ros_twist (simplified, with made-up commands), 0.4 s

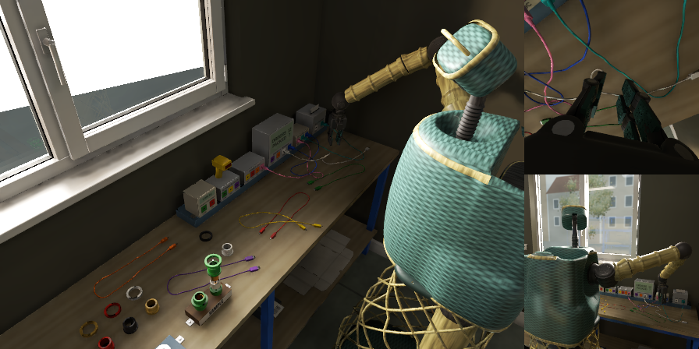R 705 -505 121, 5 -5 -100, -70 -72 0, 30. Camera -108 1064 1162, 51 -62 -59, -77 -64 1

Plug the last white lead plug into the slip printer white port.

twist: {linear: {x: -0.127, y: -0.220, z: -0.008}, angular: {x: 0.07, y: 0.05, z: -0.94}}
gripper: {position: 0.030}
